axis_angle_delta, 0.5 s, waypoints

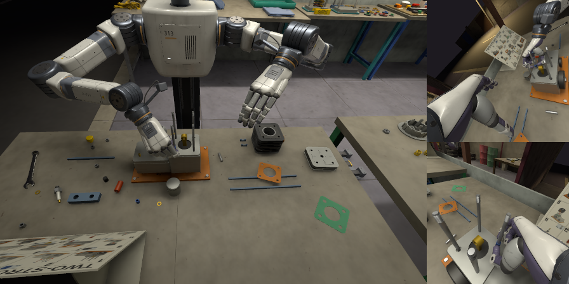R 543 -20 118, -16 42 -90, 94 34 0, 7, tips 18 31 106, 19 62 108, 7 44 69, -10 41 61, -21 39 56. L 544 214 272, 12 -12 -99, -70 69 -17, 96, tips 15 12 123, 21 -106 124, 4 -106 125, -13 -107 122, -28 -104 102. Base. Camera 992 46 626, -69 9 -72, 8 100 5

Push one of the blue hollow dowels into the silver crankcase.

right position: 0.0 0.0 1.6; rotation: -0.92 -0.39 -0.01 1.7; gripper: 0.6; thumb: 0.0 0.0 0.0; index: -0.1 0.0 0.0; middle: -0.1 0.0 0.4; ring: 0.0 -0.2 0.5; little: 0.0 0.0 0.4
left position: 0.0 0.0 0.0
